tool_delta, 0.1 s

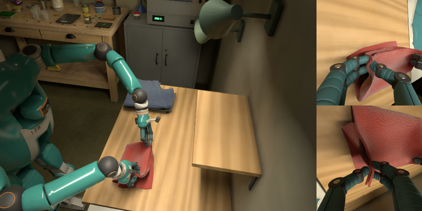R -75 900 556, 34 86 39, 4 -43 90, 0, tips 0 -8 143, 12 10 146, -12 10 145. L -29 898 731, 17 85 -50, -29 -44 -85, 0, tips 0 8 143, 12 -8 145, -12 -8 145. Base. Camera 1783, 2 66 75, 100 -3 0

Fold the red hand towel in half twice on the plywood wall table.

R503503493498496498499t500524486i500478489m500481490 L497503493499504503500t500478487i500520490m500518491 B500500500
